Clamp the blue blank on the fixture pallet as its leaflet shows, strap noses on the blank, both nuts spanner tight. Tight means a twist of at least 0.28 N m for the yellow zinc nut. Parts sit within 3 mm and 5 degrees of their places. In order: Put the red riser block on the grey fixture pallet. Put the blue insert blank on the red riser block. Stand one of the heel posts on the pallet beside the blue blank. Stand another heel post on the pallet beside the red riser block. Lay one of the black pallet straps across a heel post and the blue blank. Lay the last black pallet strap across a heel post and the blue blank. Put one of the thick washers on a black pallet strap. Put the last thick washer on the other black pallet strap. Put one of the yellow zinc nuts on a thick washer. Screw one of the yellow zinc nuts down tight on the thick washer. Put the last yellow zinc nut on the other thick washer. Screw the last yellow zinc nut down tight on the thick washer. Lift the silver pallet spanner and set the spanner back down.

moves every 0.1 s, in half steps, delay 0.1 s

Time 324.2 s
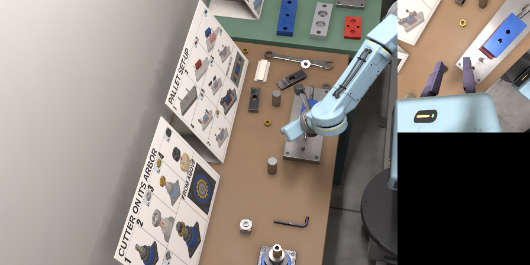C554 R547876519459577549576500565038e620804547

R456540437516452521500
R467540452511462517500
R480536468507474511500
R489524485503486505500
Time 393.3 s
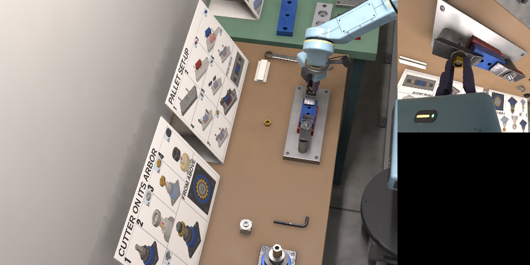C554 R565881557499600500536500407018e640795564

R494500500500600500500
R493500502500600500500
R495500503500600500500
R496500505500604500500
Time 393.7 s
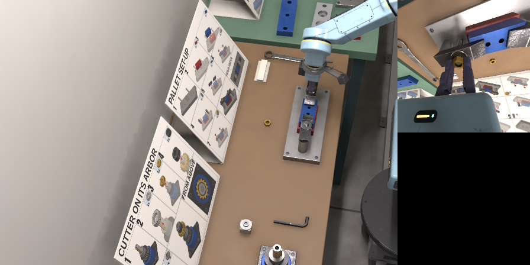C554 R564881557500600500462500408018e638796563

R496500507500604500500
R498500506500602500500
R499498507500604500500
R501498508499604502500
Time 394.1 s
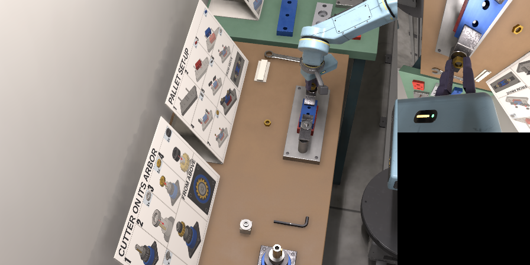C554 R562881558500600500407500462018e637796561

R502498507499604502500
R504498508500604500500
R505498507500604500500
R508498506499604502500
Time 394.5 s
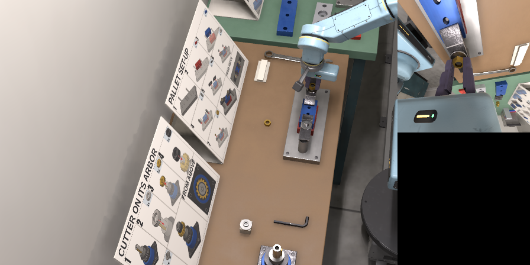C554 R562882560499600500408499539018e637796560

R506498505499602502500
R507498504498602499500
R509498502498596499500
R507498501500580500500
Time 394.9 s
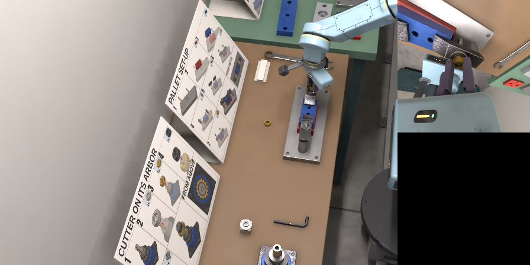C554 R564882561500600500463500593018e638796559

R507498501500562500500
R504498501500534500500
R502498501500510500500
hold
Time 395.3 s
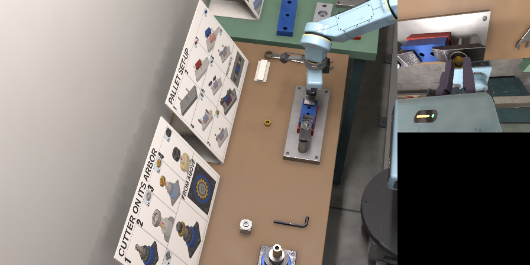C554 R565882562500600500509500600018e639795558

hold
R499498504500476500515
R496498507500448500511
R493500505500426500500e494502513
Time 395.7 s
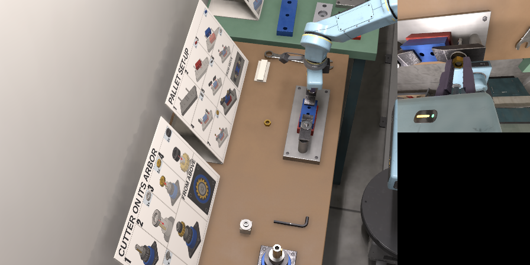C554 R565882562500600500502500600020e639795558

R488500498500408500500
R488500495500402500500
R491500492500396500500
R492502491500396500500
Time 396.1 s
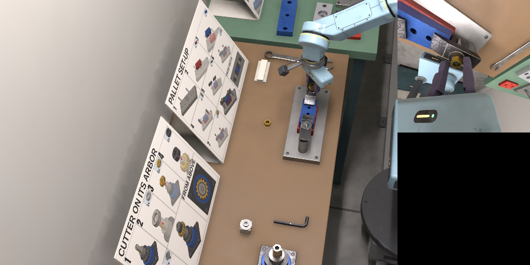C554 R563881562499600500441500581029e638796560

R493500489500396500500
R495500488501398498500
R499500489501398498500
R500500487500396500500
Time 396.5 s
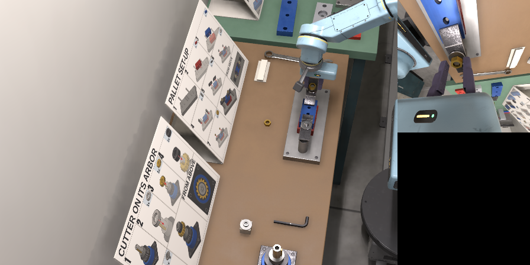C554 R561881560500600500401500515029e636796561

R503500490500396500500
R506500490500398500500
R508500491500398500500
R509500492500396500500
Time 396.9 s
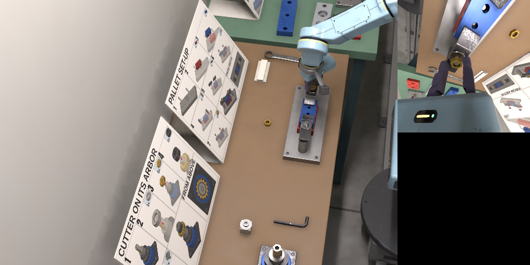C554 R562881557500600500420500440029e637796562

R511500493500398500500
R511500496500400500500
R511500499500402500500
R512500502500402500500
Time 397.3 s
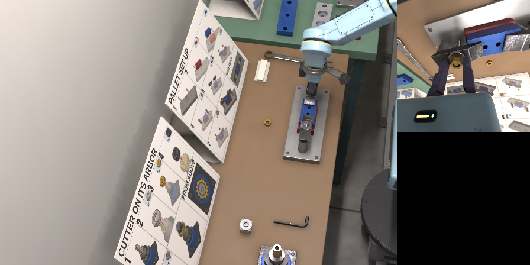C554 R564881556500600499486499401029e638796563

R512500502502402501500
R510500503502402501500
R510500506500404500500
R508500509500404500500
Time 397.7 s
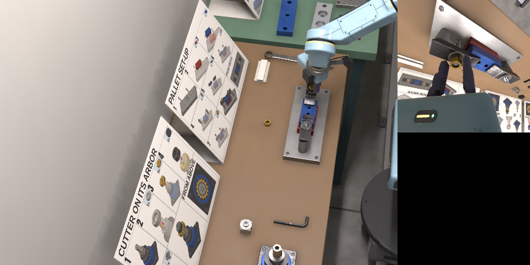C554 R567881556499600500557500418029e641795564

R505500509500406500500e504500514
R505500509500406500500
R503500513500406500500
R499500510500406500500
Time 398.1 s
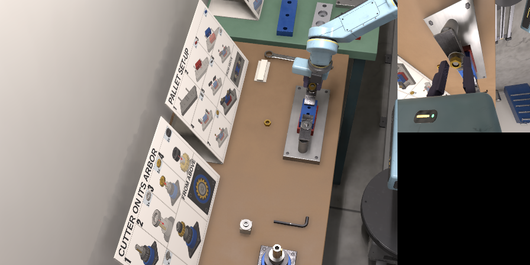C554 R568881558499600500597501477029e642795567

R495502509500418500500
R493500505500440500471
R494500500500486500500
R497500497500534500500
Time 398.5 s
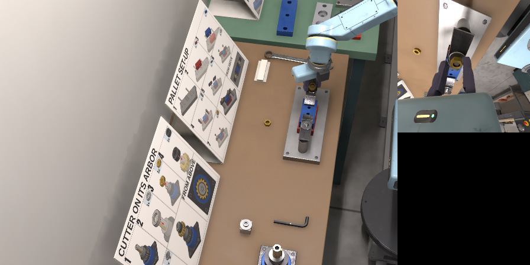C554 R567881560499600500593501536029e641795568

R500500494500570500500
R501500493500592500500
R499500492500598500500
R499500492500600500500
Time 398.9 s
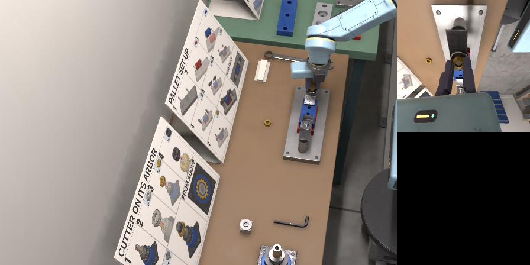C554 R567882559499600500600501492018e641795567

R498500493500600500500
R497500495500598500500
R495500496500600500500
R495500496500598500500
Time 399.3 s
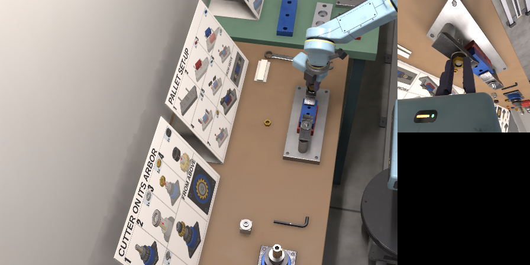C554 R566882558499600500566500425018e640795565

R494500498500600500500
R493498499500600500500
R494498500500598500500
R493498502500600500500
